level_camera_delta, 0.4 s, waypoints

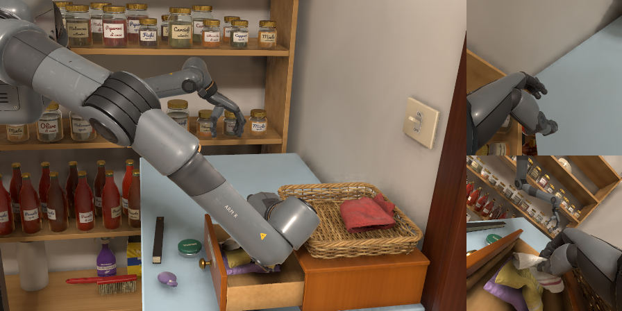R 65 533 944, -10 87 48, -21 -49 85, 0, tips 16 37 125, 24 52 125, 6 53 126, -13 48 121. L -2 504 1508, 0 100 -1, -96 0 -28, 62, tips 17 -7 123, 27 -86 124, 6 -86 125, -16 -86 121. Base. Camera 630, 1 36 93, 100 -4 0

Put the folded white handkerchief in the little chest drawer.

R504523485493500498500t503518494i499488495m500493497r500501500 L500500500500500500499t500500500i500500500m500500500r500500500 B500500500
